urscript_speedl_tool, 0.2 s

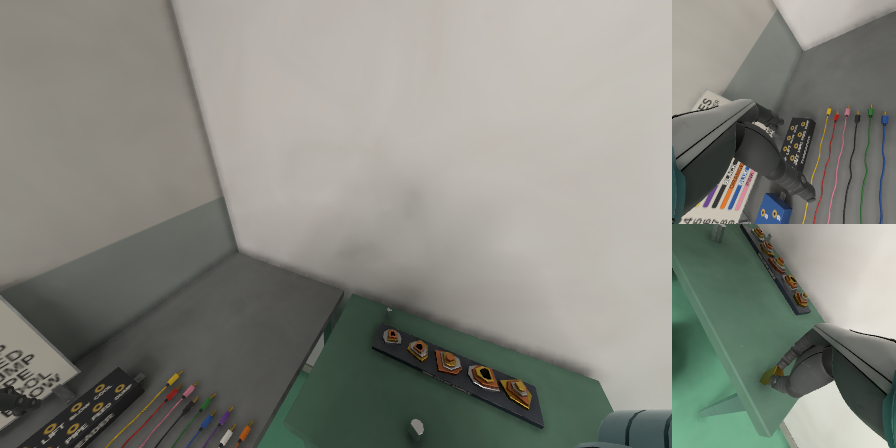R 491 645 -22, 0 100 0, 3 0 100, 4, tips 15 32 124, 16 59 126, 7 44 70. L -471 432 113, 0 100 0, 42 0 -91, 96, tips 15 12 123, 21 -106 124, 4 -106 125. Base. Head -25 30. Camera 689, 0 50 87, 100 0 0

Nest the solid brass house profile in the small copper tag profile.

speedl(in_tool([0.000, 0.000, 0.000, 0.00, 0.00, 0.00]), a=5) # right
rq_move(255) # right
set_thumb([0.000, 0.000, 0.000]) # right
set_index([0.000, 0.000, 0.000]) # right
set_middle([0.000, 0.000, -0.006]) # right
speedl(in_tool([0.000, 0.000, 0.000, 0.00, 0.00, 0.00]), a=5) # left
rq_move(0) # left
set_thumb([0.000, 0.000, 0.000]) # left
set_index([0.000, 0.000, 0.000]) # left
set_middle([0.000, 0.000, 0.000]) # left
set_base([0.000, 0.000, 0.00])
set_head([0.00, 0.00])
